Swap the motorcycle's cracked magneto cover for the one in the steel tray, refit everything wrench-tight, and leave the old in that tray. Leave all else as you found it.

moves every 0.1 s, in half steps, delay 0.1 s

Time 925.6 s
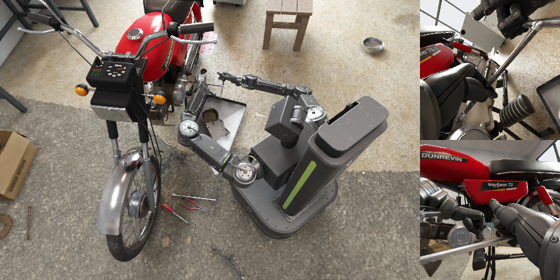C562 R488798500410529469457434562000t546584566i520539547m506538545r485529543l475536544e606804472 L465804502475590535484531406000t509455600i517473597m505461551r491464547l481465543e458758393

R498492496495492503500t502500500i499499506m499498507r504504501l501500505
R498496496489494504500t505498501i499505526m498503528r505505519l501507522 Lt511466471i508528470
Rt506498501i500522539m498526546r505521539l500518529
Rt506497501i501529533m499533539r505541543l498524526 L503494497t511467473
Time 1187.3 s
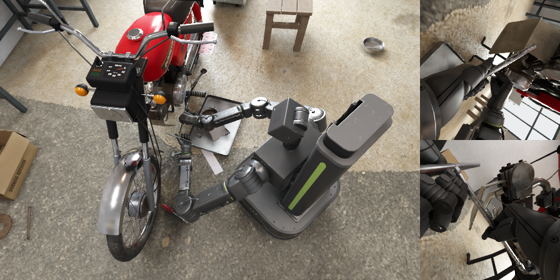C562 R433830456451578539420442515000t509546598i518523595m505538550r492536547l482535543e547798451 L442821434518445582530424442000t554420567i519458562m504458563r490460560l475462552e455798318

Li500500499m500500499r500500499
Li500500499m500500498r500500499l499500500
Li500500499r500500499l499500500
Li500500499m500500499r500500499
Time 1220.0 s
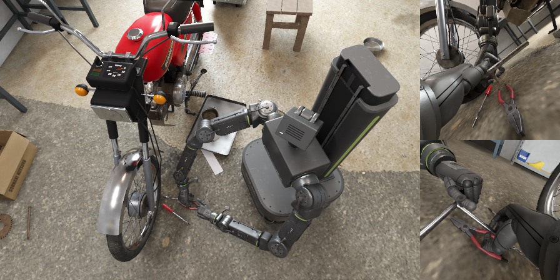C562 R446875347532594491471500404004t515527590i515550592m505536562r492534556l482533550e475782410 L457875339448578535572562467000t546416565i519461547m505462544r490464539l476464537e557829285

Rt500502500i501495500
Rt500503500i500495499
Rt500499500i500498499
Rt501508495i502492494m500500499r500500499l501500499
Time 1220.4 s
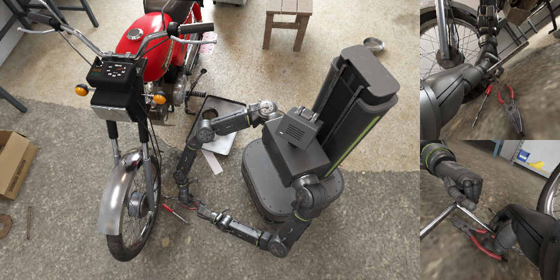C562 R446875347532594491471500404000t515528591i516545592m505536562r492534556l482533550e475782410 L457875339448578535572562467000t546416565i519461547m505462544r490464539l476464537e557829285

Rt503519488i504483486m500500497r500500497l501500498
Rt504527479i506477477
Rt504525481i505479479m500500497l500500498
Rt505526480i506479479m500500498r500500498l500500498
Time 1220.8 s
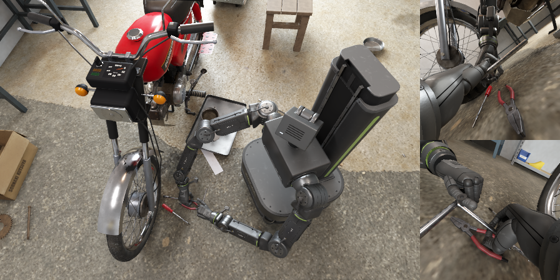C562 R447876347532594491471500404000t515532589i517540589m505538558r492534553l483533549e475782409 L457875339449578535572562467000t546416565i519461547m505462544r490464539l476464537e557829285

Rt505527479i506478478m500500498r500500498
Rt505527478i506477476m500500498r500500498l500500498
Rt506527476i507476474m500500498r500500498
Ri507476473m500500498r500500498l500501498
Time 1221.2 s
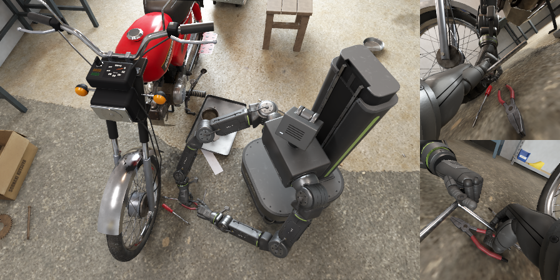C562 R447876348532594491471500404000t515535590i516541591m506538555r492534551l482533546e475782410 L457875339449578535572562468000t546416565i519461547m505462544r490464539l476465537e557829284

Rm500500498r500500498
Rm500500498r500501498l500501498
Li500499496m500498496r499498497
Rl500501498 Lt501501501i500501502m500501504r500502504l500502504
Rr499501499 Lt505502501i499498521m500499524r501501523l501501519
Rt502512493i503489492 Lt506503502i500479539m499481545r500486543l499488534
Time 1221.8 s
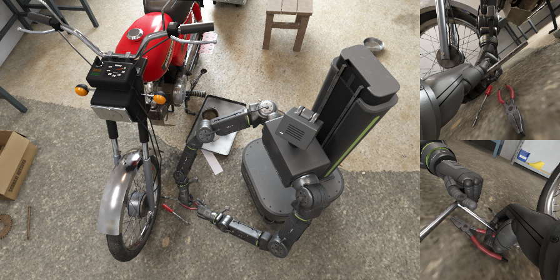C562 R447876348532594491471500404000t515535590i516541591m506538553r492535548l482535544e475782410 L457875339449578535572562468000t546416565i519462546m505463543r489465539l476465537e557829285

Ri502490492m500500502r500501500l500499501 Lt506503501i501471537m499466544r499467544l498477534
Rt506527475i507476472m500500501l500500501 Lt505502501
Rr500501500 Lt504502501m500481508r499482509l498486506
Rm500500499 Li500494501m500492501r500493502l499494502
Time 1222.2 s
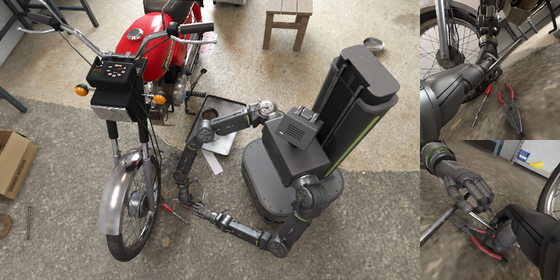C562 R447876347532594491471500404000t515535591i516541592m506538554r492536548l482535543e475782409 L457875339449578535572562468000t552419567i519438587m504437592r489441587l474449575e557829285

Rl500500499 Lt502501500
Rr500500499
Ll500499500
hold
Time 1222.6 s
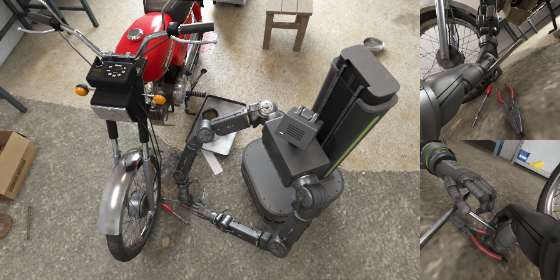C562 R447876347532594491471500404000t515535591i516542592m506538553r491536547l481535543e475782409 L457875339449578535572562468000t555420567i519432588m504429593r489435589l474443577e557829285

Lt500500501
hold
hold
Lt497499500
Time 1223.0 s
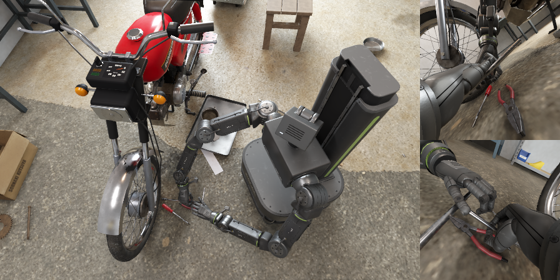C562 R447876347532594491471500404000t515535591i516542592m506538553r492536547l481535543e475782409 L457875339449578535572562468000t556420567i519432588m504429593r489435589l474442576e557829285

Lt496498500
L500500500t497499500
Lt501501500
Lt501501500
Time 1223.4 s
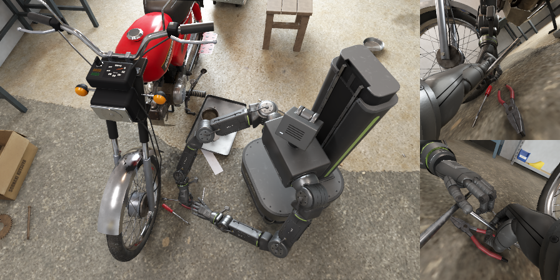C562 R447876347532594491471500404000t515535591i516542592m506538553r492536547l481535543e475782409 L457875339449578535572562468000t553419567i519432588m504429593r489435589l474442576e557829285

Lt502502500
hold
Lt502501500
Lt501500500
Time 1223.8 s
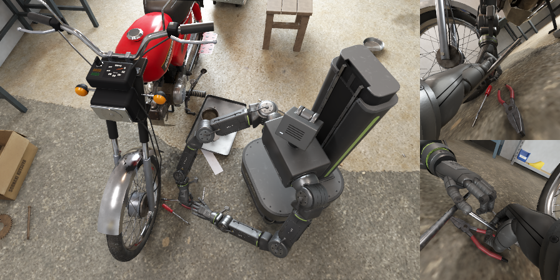C562 R447876347532594491471500404000t515535591i516542592m506538553r492536547l481535543e475782409 L457875339449578535572562468000t553420567i519432588m504429593r489435589l474442576e557829285

L500494500
L500484497
L500470497
L502456494
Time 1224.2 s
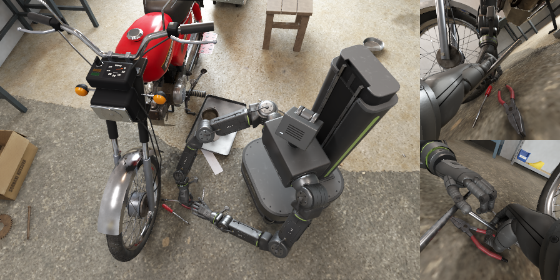C562 R447876347532594491471500404000t515535591i516542592m506538553r492536547l481535543e475782409 L457875339449578535572562468000t554420567i519432588m504429593r489435589l474442576e557829284

L508440491
L523428480
L532424475
L535432475
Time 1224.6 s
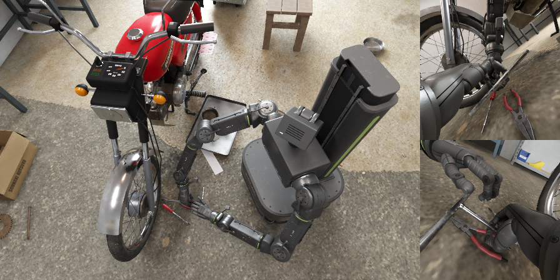C562 R447876347532594491471500404000t515535591i516542592m506538553r492536547l481535543e475782409 L458866337449578535572562468000t555420567i519432588m504429593r489435589l474442576e559826279

L527450481
L516472490
hold
hold
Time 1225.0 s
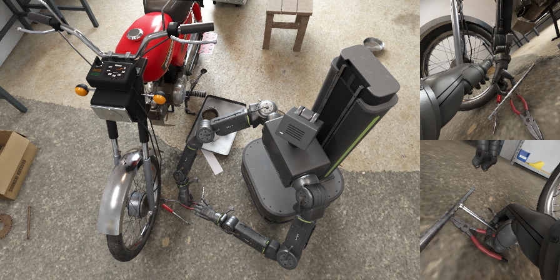C562 R447875347532594491471500404000t515535591i516542592m506538553r492536547l481535543e475782409 L463857334448578535572562468000t555420567i519432588m504429593r489435589l474442576e564823272

L500498500
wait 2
R504504501503504505500 L500474500
R509512502505506512500 L500450500
R512522505508512521500 L500430500
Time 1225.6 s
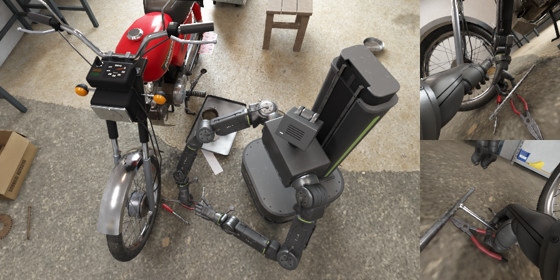C562 R447876347532594491471500404000t515535591i516542592m506538553r492536547l481535543e475782410 L463856334449578535572562468000t555420567i519432588m504429593r489435589l474442576e564822272

R514528505509514526500 L500430500
R516532506511516530500 L502450501
R517534505511516530500
R516530503510514525500 L502490501
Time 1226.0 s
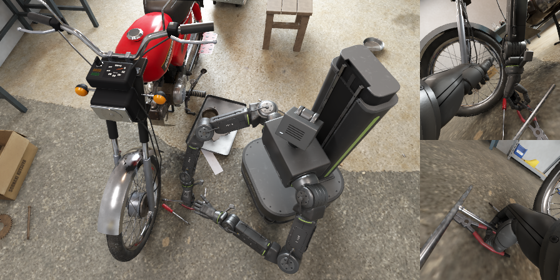C562 R448881348518598494464501407000t515535591i516542592m506538553r492536547l481535543e474781412 L463845333449578535572562468000t554420567i519432588m504429593r489435589l474442576e563818268

R510524504507510519500
R506516502504506511500
R503514503
R500508500
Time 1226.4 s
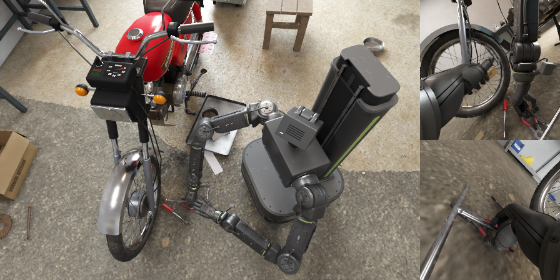C562 R450885349506600498458500409000t515535591i516542592m506538553r492536547l481535543e475784414 L463844334449578535572562468000t554420567i519432588m504429593r489435589l474442576e563818268

R500506500
hold
hold
hold
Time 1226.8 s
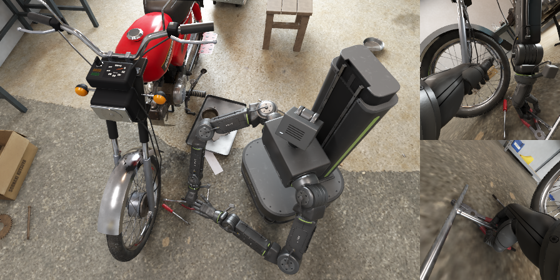C562 R450887349505600498457500410000t515535591i516542592m506538553r492536547l481535543e475786414 L463844334449578535572562468000t554420567i519432588m504429593r489435589l474442576e563818268

R500500500
Rt506526476i507475473
Rt504519485i505482482m500500502r500500501l501500501
Rt501503495i501499495m500499506r500499503l501499504
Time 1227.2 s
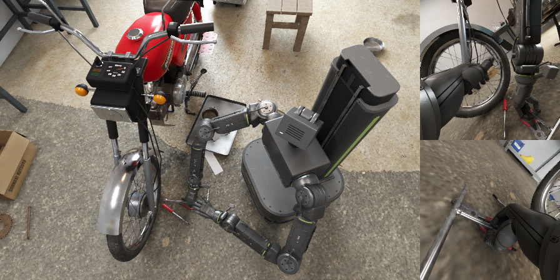C562 R450888349505600498457500410000t515535591i516542592m506538553r492536547l481535543e475786414 L463844334449578535572562468000t554420567i519432588m504429593r489435589l474442576e563818268

R500498500t500489500i498513500r500498507l500499505
Rt500486501i498515500r500499504l501498506
Ri498513500m500500503l500499504
Rt500494500i499507500m500500505r500500502
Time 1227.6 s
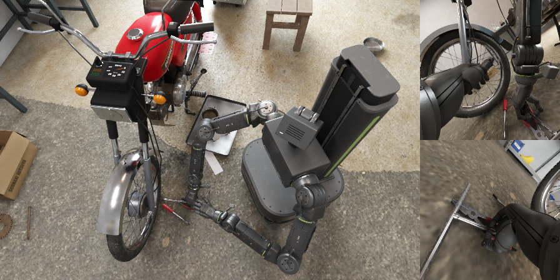C562 R450887349504600498457500410008t515525591i515554591m506536558r492534552l482533548e475786414 L463844334449578535572562468000t554420567i519432588m504429593r489435589l474442576e563818268

Ri500502500m500500504l500500501
Ri500499500
Rr500500502
hold
